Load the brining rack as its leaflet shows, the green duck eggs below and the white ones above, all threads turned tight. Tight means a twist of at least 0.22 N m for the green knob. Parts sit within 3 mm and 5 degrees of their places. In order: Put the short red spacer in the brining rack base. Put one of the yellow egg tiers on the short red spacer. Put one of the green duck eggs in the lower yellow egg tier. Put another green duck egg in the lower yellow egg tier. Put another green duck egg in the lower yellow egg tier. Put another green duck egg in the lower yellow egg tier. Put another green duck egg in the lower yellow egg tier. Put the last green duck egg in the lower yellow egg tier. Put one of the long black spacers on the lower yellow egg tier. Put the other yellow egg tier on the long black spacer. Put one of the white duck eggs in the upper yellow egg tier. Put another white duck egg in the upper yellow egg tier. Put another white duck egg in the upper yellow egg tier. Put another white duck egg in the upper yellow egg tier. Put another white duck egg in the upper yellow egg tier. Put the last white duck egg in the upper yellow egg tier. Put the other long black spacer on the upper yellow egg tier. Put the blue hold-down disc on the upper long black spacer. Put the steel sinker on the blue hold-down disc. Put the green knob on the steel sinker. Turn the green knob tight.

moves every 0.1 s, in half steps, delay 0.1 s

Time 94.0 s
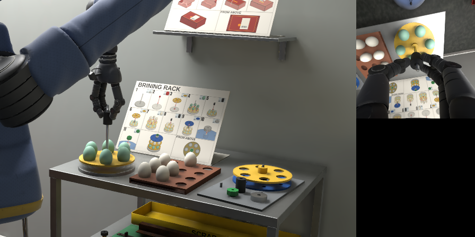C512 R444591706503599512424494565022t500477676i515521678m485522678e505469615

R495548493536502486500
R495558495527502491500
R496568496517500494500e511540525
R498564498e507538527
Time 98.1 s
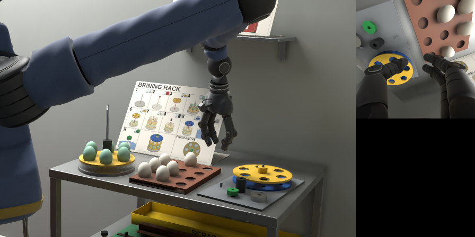C512 R538605680505598518437489577036t500470676i515528678m485529678e540490560

R610516505483514504500
R604516504483514504500
R592514503486512502500e492520570
R576510503490510501500e491516559
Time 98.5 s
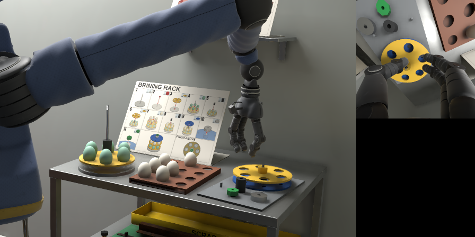C512 R564610680500600504447496585036t500470676i515528678m485529678e539494573

R550506502
R528502501
R510500499
hold
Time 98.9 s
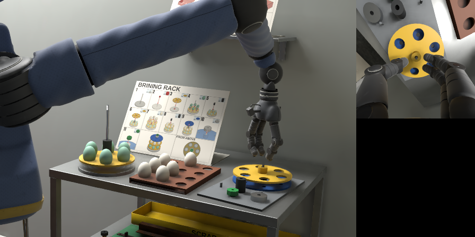C512 R576613680499600500451499587036t500470676i515528678m485529678e538496580

hold
R494510503
R494526503500500498500
R494542501t500503500i500498500m500498500
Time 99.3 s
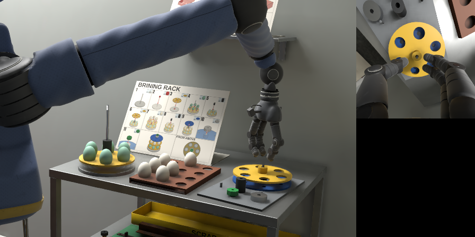C512 R577613680499600500451500587036t500470676i515528678m485529678e538497581

R494548501i500497500m500497500
R494540499t500504500i500496500m500495500
R498524500t500504500i500496500
R498508500t500504500i500496500m500496500
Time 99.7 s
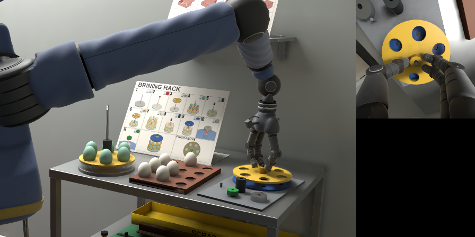C512 R576623681500600500451500587030t500473676i515526678m485526678e540503581

Rt500504500i500496500m500496500
Rt500504500i500496500m500496500
Rt500499500i500496500m500495500
Rt500501500i500501500m500499500
Rt500505498i500498499m500497499
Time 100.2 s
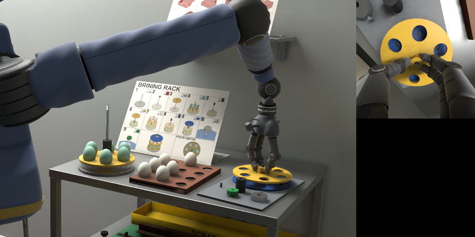C512 R576624681500600500451500587022t500477677i515521678m485522678e540504581

Rt500511497i500495498m500495498
Rt500513495i500492497m500492497
Rt500511496
Rt500511496i500492498m500490497
